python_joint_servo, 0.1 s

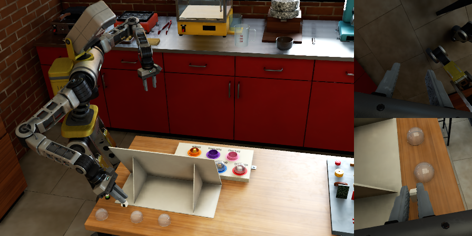R joints 107 133 -116 102 -92 41 -20, 247 -626 915, 63 -15 -77, -23 -97 0, 14. L joints 102 52 -107 130 -89 80 22, 330 173 973, 0 0 -100, -82 -57 0, 45. Torso joints 442. Base. Camera 514 -1775 2034, -2 84 -55, 100 -2 -7
right.servo_j([1.870, 2.316, -2.029, 1.788, -1.601, 0.716, -0.341])
right.gripper.move(0.014)
left.servo_j([1.784, 0.899, -1.861, 2.262, -1.546, 1.395, 0.377])
left.gripper.move(0.045)
torso.move(0.442)
base.move(0.000, 0.000, 0.000)

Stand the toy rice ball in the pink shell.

right.servo_j([1.972, 2.156, -1.993, 1.556, -1.361, 0.906, -0.697])
right.gripper.move(0.009)
left.servo_j([1.782, 0.900, -1.862, 2.262, -1.548, 1.394, 0.376])
